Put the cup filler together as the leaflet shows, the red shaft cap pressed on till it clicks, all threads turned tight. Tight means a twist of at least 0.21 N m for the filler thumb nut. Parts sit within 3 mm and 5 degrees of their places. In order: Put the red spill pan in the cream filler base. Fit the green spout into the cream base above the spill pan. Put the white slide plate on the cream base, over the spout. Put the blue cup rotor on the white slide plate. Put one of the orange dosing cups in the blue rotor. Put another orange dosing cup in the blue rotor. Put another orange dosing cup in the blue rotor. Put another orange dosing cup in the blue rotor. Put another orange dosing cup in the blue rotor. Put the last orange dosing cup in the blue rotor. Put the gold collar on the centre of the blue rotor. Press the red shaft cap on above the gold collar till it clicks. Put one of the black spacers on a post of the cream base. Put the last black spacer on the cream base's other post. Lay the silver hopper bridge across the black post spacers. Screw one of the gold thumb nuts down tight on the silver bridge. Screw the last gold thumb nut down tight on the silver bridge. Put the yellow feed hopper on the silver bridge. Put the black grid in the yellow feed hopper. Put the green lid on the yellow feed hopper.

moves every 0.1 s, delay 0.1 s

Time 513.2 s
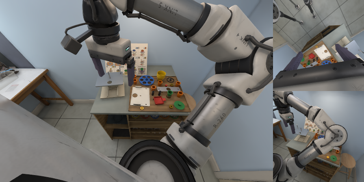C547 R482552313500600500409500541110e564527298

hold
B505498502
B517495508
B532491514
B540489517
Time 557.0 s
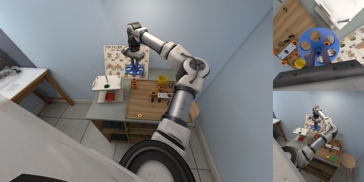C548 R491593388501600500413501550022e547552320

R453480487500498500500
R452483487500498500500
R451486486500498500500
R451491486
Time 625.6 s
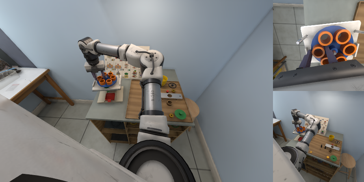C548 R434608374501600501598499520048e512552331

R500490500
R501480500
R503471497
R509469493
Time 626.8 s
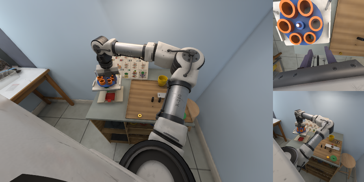C548 R465606351501600501597499524037e548546317

R539525470499498500500
R539526471499498500500
R539527472499498500500
R538528472499498500500
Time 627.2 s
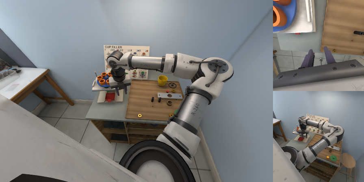C548 R480615340501600501596499527037e565551306

R537529473
R535530474500498500500
R533532476
R529533479500498500500
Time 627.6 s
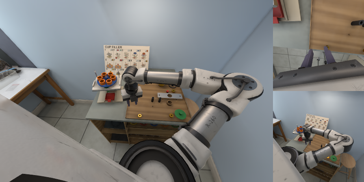C548 R495628329500600501596500530037e579557292

R522531484
R515528489e511516487
R507523495e504515497
R502517499500499500500
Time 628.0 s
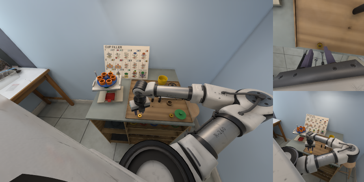C548 R504642322500600500595500531037e584563286

R501509500
R500503500
hold
hold
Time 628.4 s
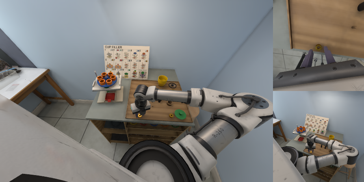C548 R504644322500600500595500532037e584565286

hold
R501503502499500499500
R501507503
R501509502
R500509501
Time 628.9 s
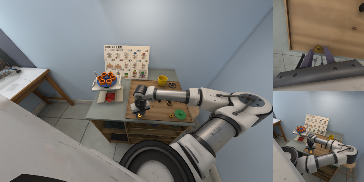C548 R504647323501600500595499532037e583566288

R500507500
R500504500
hold
hold
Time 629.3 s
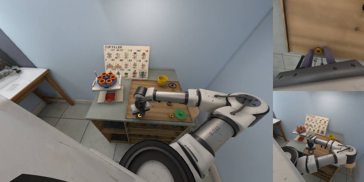C548 R504649323501600500595499532037e583567288

R500500500500500500477
hold
hold
hold
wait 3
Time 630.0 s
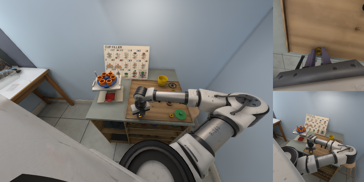C548 R504649323501600500595499532021e583567288

hold
R500493500500500500490
R498486501
R494479505
R488475510500501500500
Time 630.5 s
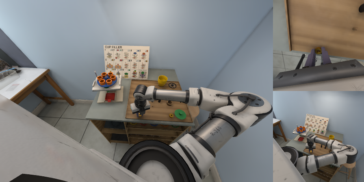C548 R503642325501600500595499532021e583564288

R482472516500502500500
R477469520500502500500
R474467523
R471467525500502500500
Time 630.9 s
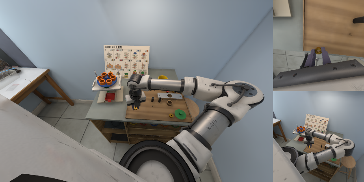C548 R494630332501600500596499529021e575558297

R470468526500502500500
R469469527500502500500
R469470527500502500500
R469471527501502500500
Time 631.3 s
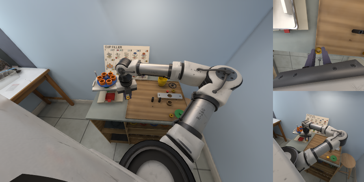C548 R479615345501600499597499526021e563552309

R468472528501502500500
R468472528
R467473528500502500500
R467474529
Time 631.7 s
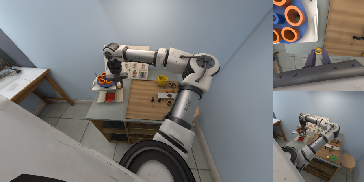C548 R467605355502600499597499524021e548547318

R466476530501502500500
R466478530501502500500
R468482528
R470488526500502500500
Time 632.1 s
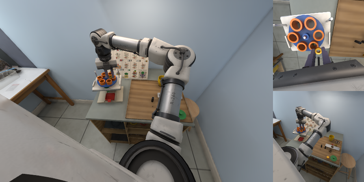C548 R453595368502600500598498521021e530544324

R476498522
R482506516
R491511509
R497511503501501501500
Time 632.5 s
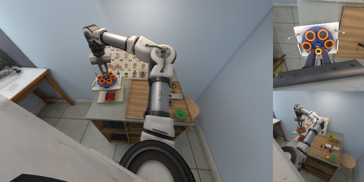C548 R445597375502600499598498520021e520546328

R500507500
hold
hold
R501501500
R501503500
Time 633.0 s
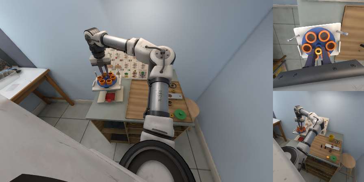C548 R445599375501600500598499519021e521547328

R500504500
R500504500
R500504500
R500504500
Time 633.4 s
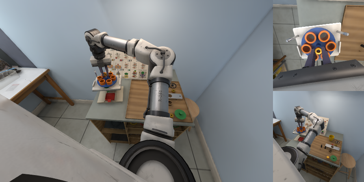C548 R445600375501600500598499519021e521548328

R500504500
R500504500
R500505500
R500506500
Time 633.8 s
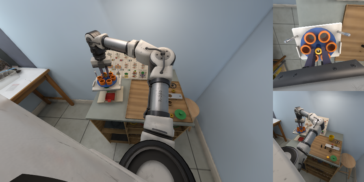C548 R445602375501600500598499519021e521549328

R500507500
R500504500
hold
hold
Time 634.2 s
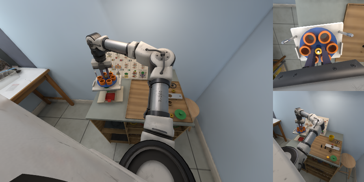C548 R445604375501600500598499519021e521549329

R500500500500500500510
hold
hold
hold
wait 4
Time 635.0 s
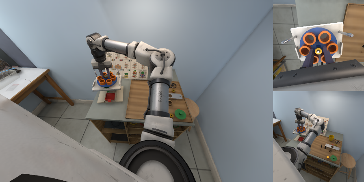C548 R445604375501600500598499519031e521549329

R500498500
R501490500
R505483500
R518483501
R532490501
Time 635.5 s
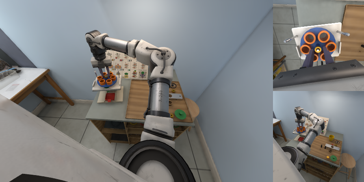C548 R448598375501600500598499519031e524547327

R544498502500501500500e534501491
R549503502500502500500
R552508502
R552511502499501500500
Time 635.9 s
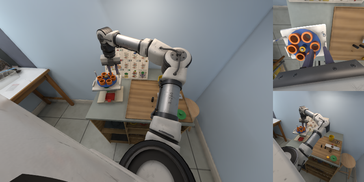C548 R468599376501600500599499517031e540548322

R552513502499502500500
R552514502500502499500
R552515502
R551515502500501500500
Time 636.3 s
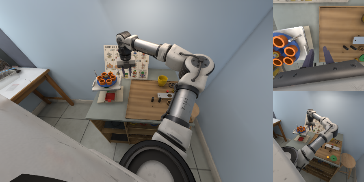C548 R488604376502600500599498515031e555550315

R551516502500502500500
R551517502500502500500
R551518502500502500500
R550519502
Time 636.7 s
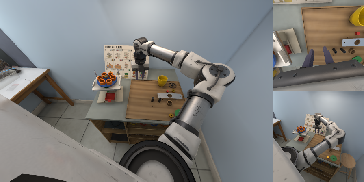C548 R513612377501600500599499512031e567555306

R550519502500501499500
R550519501500502499500
R550520502500502500500
R550520502
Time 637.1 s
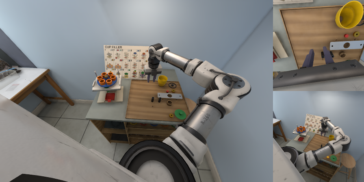C548 R534620378501600499599499510031e575560298

R549522502500501500500
R548523502500502499500
R545524502
R542524502501502500500
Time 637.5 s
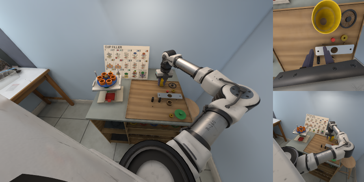C548 R555630378502600499600499508031e580565293

R533523501
R524522501
R512519501
R504515501
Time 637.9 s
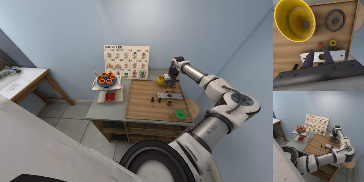C548 R565640379501600499600499507031e582571291

R501509500
hold
hold
hold
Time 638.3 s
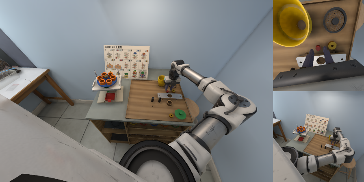C548 R566642379501600500600499507031e582572291

hold
R499504500500501500500
R499509499
R499511499
R500511500
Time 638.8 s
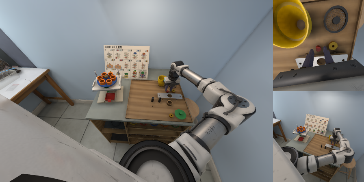C548 R565645379501600500600499506031e582573291

R500509500
R500506500
hold
hold
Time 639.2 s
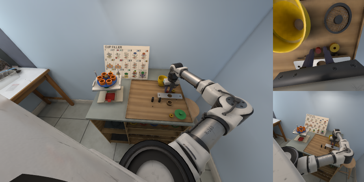C548 R565648378501600500600499506031e582575292

R500500500500500500479
hold
hold
hold
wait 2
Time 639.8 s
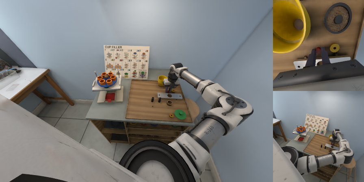C548 R565648379501600500600499506018e582575292

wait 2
R499493500
R496485500
R487478499
R477476499499501500500
